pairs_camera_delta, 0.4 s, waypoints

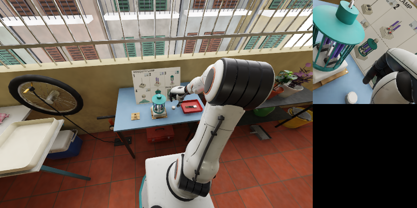R 155 -11 882, 1 66 75, -61 -59 52, 33, tips 21 29 176, 22 104 178, 9 62 105, -14 57 94, -31 55 84. Base. Head -9 49. Camera 1615, 0 -66 -75

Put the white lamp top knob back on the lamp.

position x=-3 y=+36 z=+40 grip=-1 thumb thumb_x=+0 thumb_y=+0 thumb_z=+0 index index_x=+0 index_y=-1 index_z=+0 middle middle_x=+0 middle_y=+0 middle_z=+0 ring ring_x=+0 ring_y=+0 ring_z=+0 little little_x=+1 little_y=+0 little_z=+0 | base forward=+0 left=+0 turn_left=+0.0 | head pan=-0.1 tilt=+0.0
